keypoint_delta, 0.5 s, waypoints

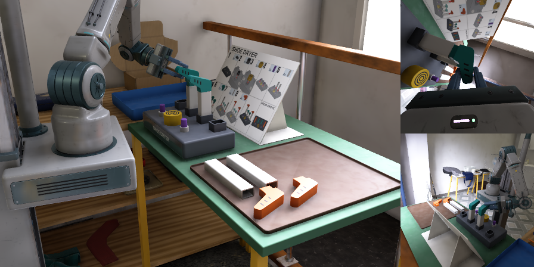R -69 331 1446, 85 28 -45, 40 -89 20, 29. Base. Camera 560, -1 36 93, 100 2 0

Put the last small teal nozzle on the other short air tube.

R500513501506488501496509497
